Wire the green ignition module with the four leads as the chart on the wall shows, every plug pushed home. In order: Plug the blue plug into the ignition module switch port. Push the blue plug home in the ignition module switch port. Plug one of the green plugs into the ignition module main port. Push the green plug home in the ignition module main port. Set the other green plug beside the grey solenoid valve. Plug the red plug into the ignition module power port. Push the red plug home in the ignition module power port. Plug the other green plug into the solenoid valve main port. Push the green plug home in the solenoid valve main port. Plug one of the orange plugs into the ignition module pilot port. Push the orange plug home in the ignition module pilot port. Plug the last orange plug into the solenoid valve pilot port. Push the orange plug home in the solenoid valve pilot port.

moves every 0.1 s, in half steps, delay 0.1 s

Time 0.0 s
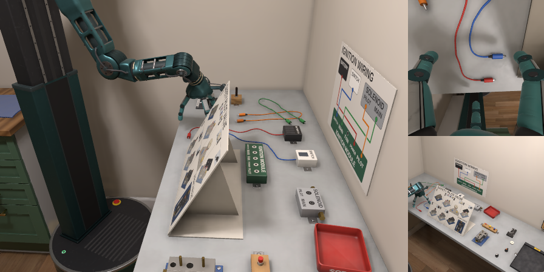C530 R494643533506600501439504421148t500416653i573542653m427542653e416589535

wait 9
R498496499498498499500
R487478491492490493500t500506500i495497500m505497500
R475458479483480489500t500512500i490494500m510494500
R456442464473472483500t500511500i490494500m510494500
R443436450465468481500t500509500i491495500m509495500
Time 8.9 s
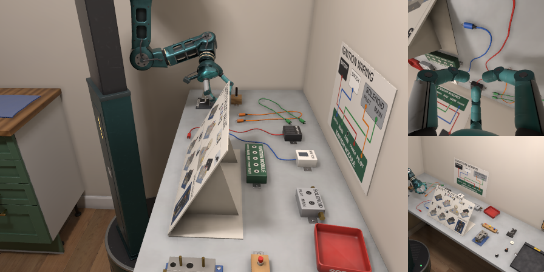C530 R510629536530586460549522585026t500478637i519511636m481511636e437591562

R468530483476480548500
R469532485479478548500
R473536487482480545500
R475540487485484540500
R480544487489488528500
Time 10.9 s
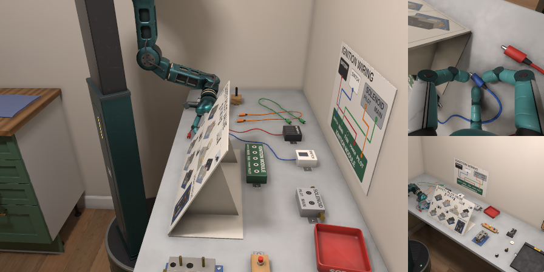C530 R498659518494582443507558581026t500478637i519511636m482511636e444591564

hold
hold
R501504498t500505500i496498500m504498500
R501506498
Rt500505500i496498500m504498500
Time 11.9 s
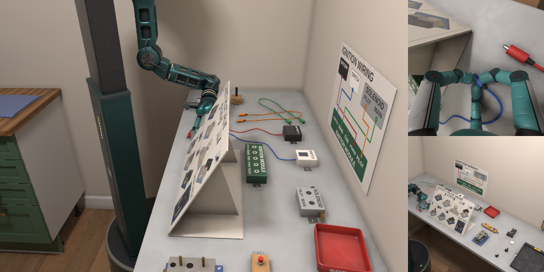C530 R499659517495582443507557582013t500487637i514508637m487508637e444591564

Rt500502498i494497496m506497496
hold
R498500499i494496496m506496496
R498494499i493496496m507496496
R498482499t500502499i492496495m508496495
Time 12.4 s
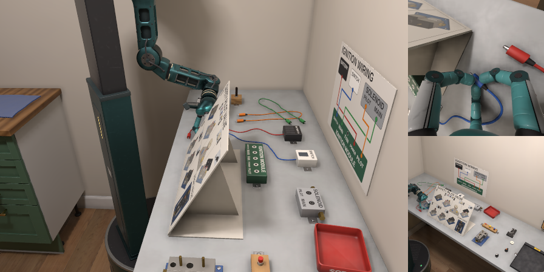C530 R498659517495582443507557582012t500489635i514508637m487508637e444591564

R500470500
R499456502
R499444502m508495494
R500434500i492495494
R501432498
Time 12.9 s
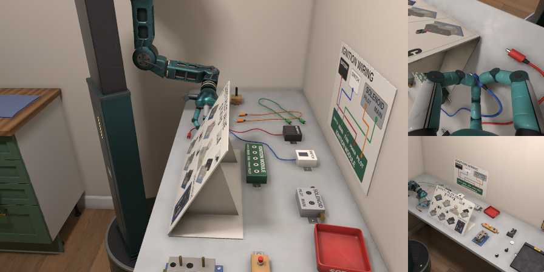C530 R498648517495582443507557582011t500490634i514508637m487508637e440591564

R500454500
R500482500
hold
hold
hold
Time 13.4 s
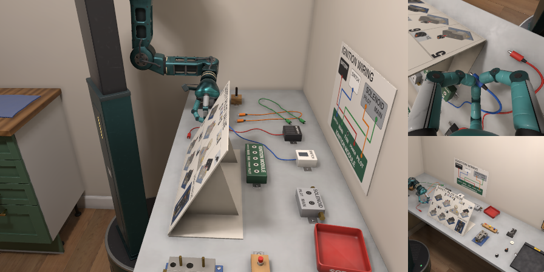C530 R498641517494582443507557582011t500490634i514508637m487508637e438591564

hold
R513472518501490507500
R527444538500480516500
R541432550503474524500
R546440553506472526500
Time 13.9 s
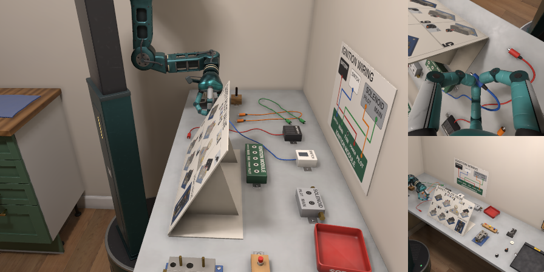C530 R502633522494581442496558582011t500490634i514508637m487508637e439591563

R558452552509470525500
R565466547512470525500
R574478543514470524500
R578488541514470524500
R582494538515470522500
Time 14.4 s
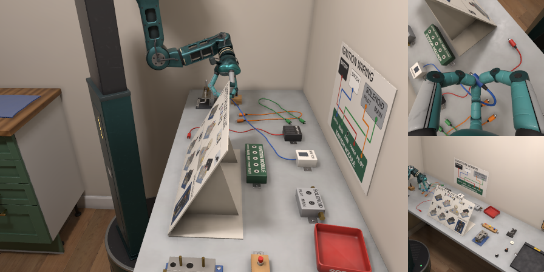C530 R518624535489585448462545581011t500490634i514508637m487508637e452591564

R582498538516470520500
R581500540517468519500
R578500541516468516500
R570500538515470515500
R558502536514474512500
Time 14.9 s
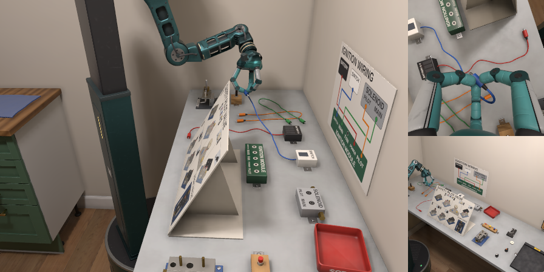C530 R539623545487589456435525571011t500490634i514508637m487508637e470589568

R535502524510484508500
R513500509
hold
R498498499501500498500m509496494
Rm509496494 B500500498
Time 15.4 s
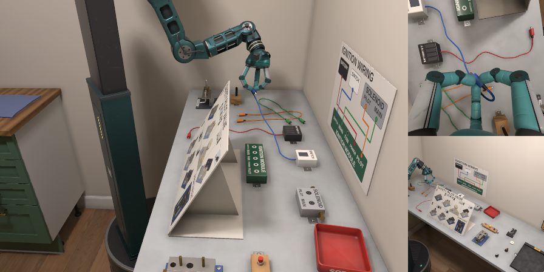C530 R545624549486591460427518566011t500490634i514508637m487508637e477587570

Rm509496494 B501500492
Ri491496494m509496494 B503500480
Ri491496494m509496494 B506500465
Ri491496494m509496494 B508500450
R501502498i491496494m509496494 B509499437
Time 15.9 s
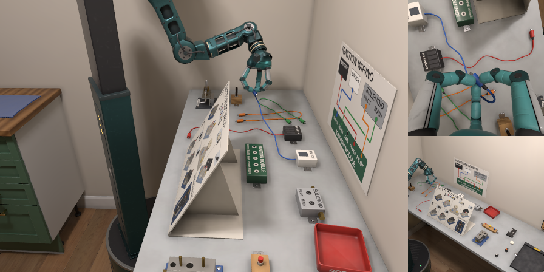C530 R545623543484591461431519570011t500490634i514508637m487508637e478587568

Ri491496494m509496494 B510499427
R499500497i491496494m509496494 B512499421
Ri491496494m509496494 B513499418
Ri491496494m509496494 B513499417
B512499419
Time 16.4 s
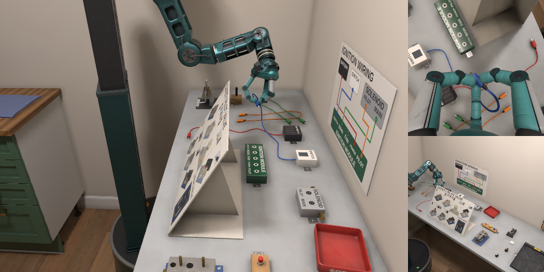C530 R544624516475591466451518585010t500490634i514508637m487508637e485587559

B511499425
B510499433
B509499445
B507500458
R501500503 B504500474
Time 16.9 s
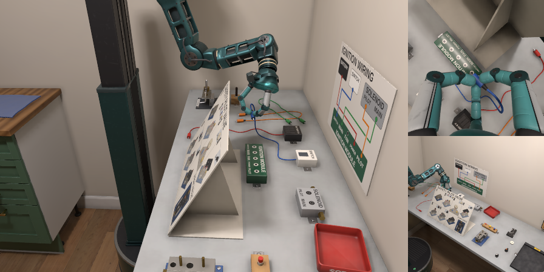C530 R537624493468591473472518594010t500490634i514508637m487508637e489587548

B503500490
B511500505
R501498503 B526500515
B541501520
B552501522
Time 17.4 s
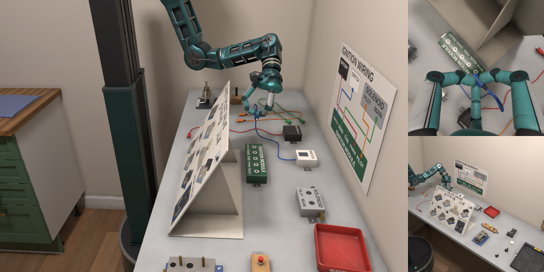C530 R543623494469591473472519594010t500490634i514508637m487508637e494587547

B557501525
B555500524
B546500521
B532500515
B515499507
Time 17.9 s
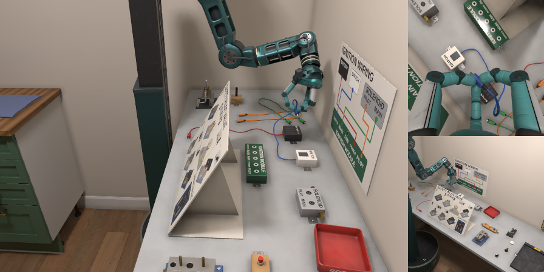C530 R577624503470590470463518591010t500490634i514508637m487508637e522587551

R489496499
hold
hold
hold
hold
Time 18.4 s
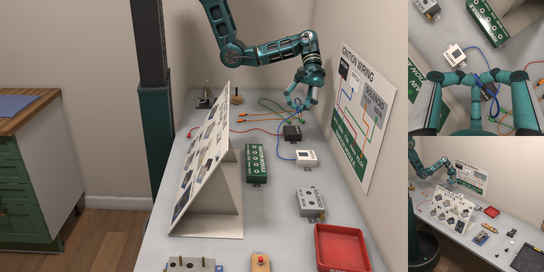C530 R577623503471591470463518591010t500490634i514508637m487508637e525587552

hold
hold
hold
hold
hold
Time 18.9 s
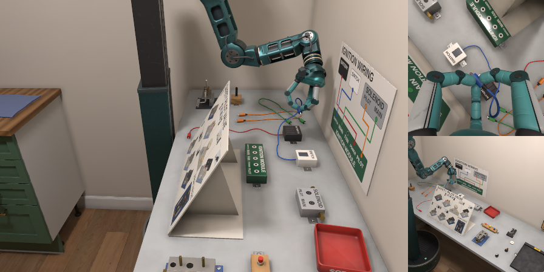C530 R578624503471591470463518591010t500490634i514508637m487508637e525587552

R483494489509508505500 B500500500
R461490476519514508500
R440490472526518510500
R430498478533516511500
R424512486536512509500
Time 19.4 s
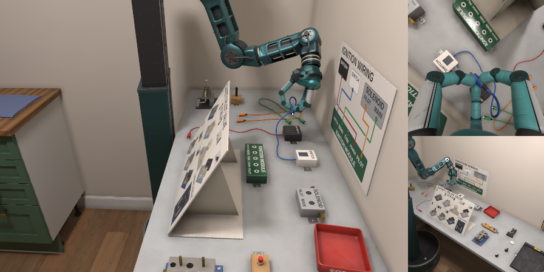C530 R569622500464592486471503596010t500490634i514508637m487508637e525586549

R422526496537508507500
R424540506537506504500
R431544510538504502500
R441540504538506498500
R453532495537508495500
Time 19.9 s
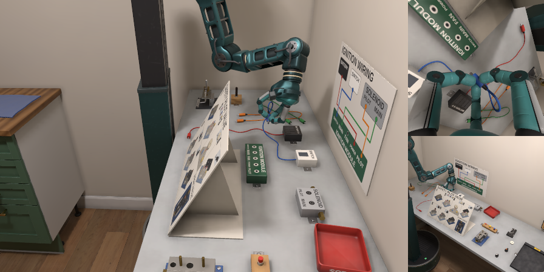C530 R550630501460590519478470593010t500490634i513508637m487508637e518588544

R461526483535512494500
R470520476533512490500
R474518472529512489500
R480520471524510490500
R485530478517508493500
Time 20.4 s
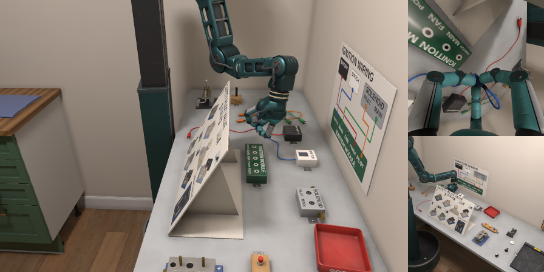C530 R541636497470582549483445582010t500490634i513508637m487508637e516587536

R490534485510506494500
R495524493
hold
R502502501500500500500
R501500503
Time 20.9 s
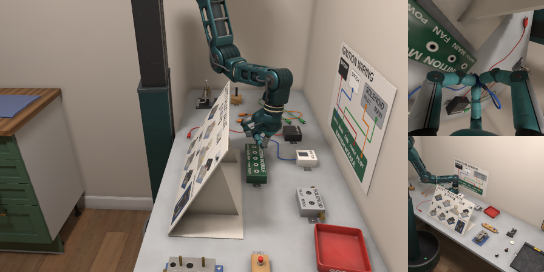C530 R540642494474579555484440579010t500490634i513508637m487508637e516585532

hold
R500502500t500501499
R499514502i491495494m509495494
R501526503
R501528503
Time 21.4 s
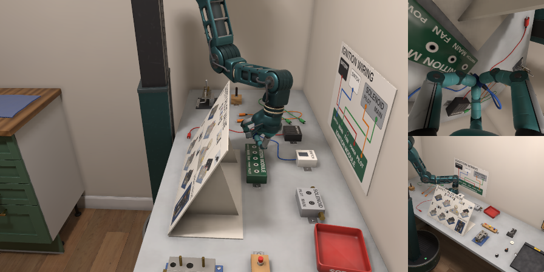C530 R540644494474579555484440578010t500491633i513508637m487508637e516585532

R499524502
R500518500
R500514500
R500508500
R500504500498500499500
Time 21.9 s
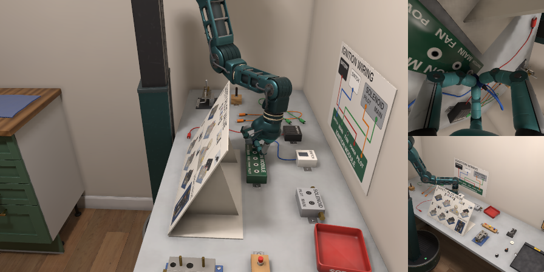C530 R540649495474579555484440578010t500491633i513508637m487508637e516585531

R501502498487498495500
R499502497474498488500
R499500497469498485500
R497498496467498484500
R500498496467498484500
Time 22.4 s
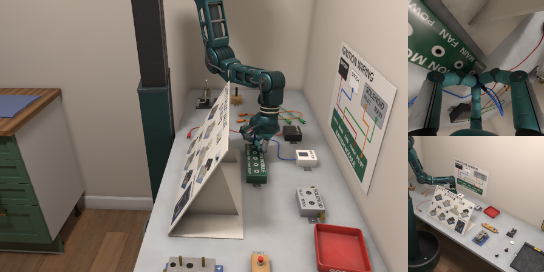C530 R540649494480589541479455587009t500491633i513508637m487507637e511588539

R501498494467498484500
R501498494467498484500
R498500495467498484500
R499500497468498483500
R499500497470498484500
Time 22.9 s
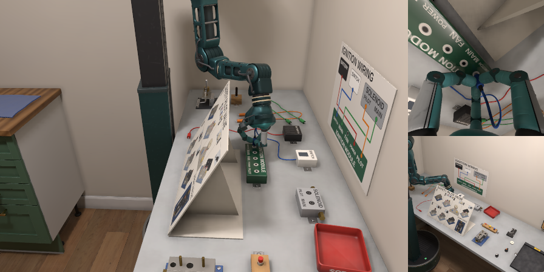C530 R540649492493599514473484595009t500491633i513508637m487508637e502591553

R498502499481498489500
R501506498
R502508496
R502508496
hold
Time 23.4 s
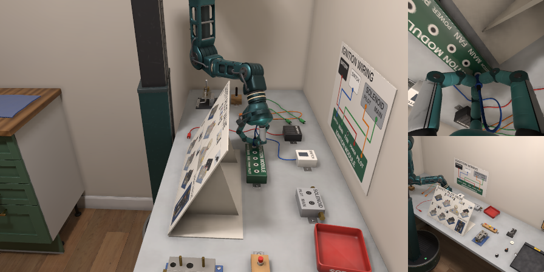C530 R540649492499600503472497596009t500491633i513508636m487507636e497591560

hold
hold
R498508499
R498510499t500504498i487493491m512493492
R500512500t500507495i483490487m516491488
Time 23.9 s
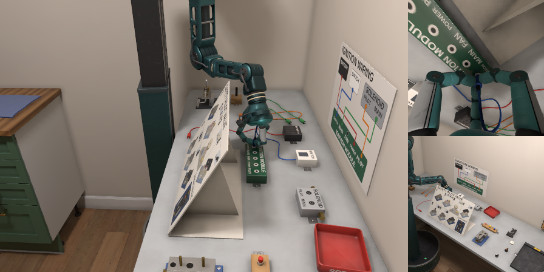C530 R540649492499600503472497596009t500491633i513508636m487507636e497591560

R501514498m517490487
hold
Ri483490487
hold
hold
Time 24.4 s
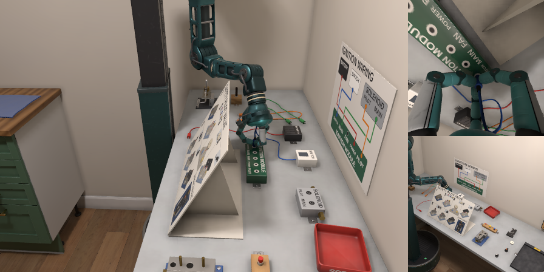C530 R540650492499600503472497596009t500492632i513508636m487507636e497591560

R498506499t500503498i491495494m509495494
R498504499t500500499i499500500m501500500
R500502500t500499500i501500500m499500500
Rt500498500i501501500m499501500
R498500504t500497501i502501500m498501500
